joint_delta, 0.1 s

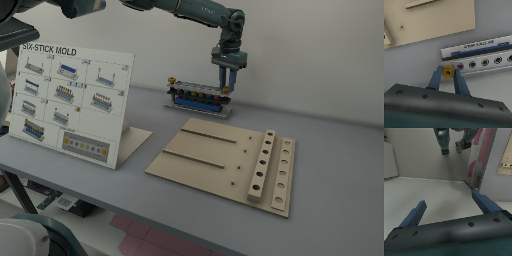R joints -39 137 81 112 -46 100 -110, 317 -153 492, 0 0 -100, 0 100 0, 110. L joints 20 84 -39 53 -83 71 -169, 303 718 111, 1 0 -100, -73 69 0, 28. Torso joints 494. Base. Camera 246 -42 425, -7 84 -54, 100 8 0

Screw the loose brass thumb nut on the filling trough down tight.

L505497500498492505543515 B500500500
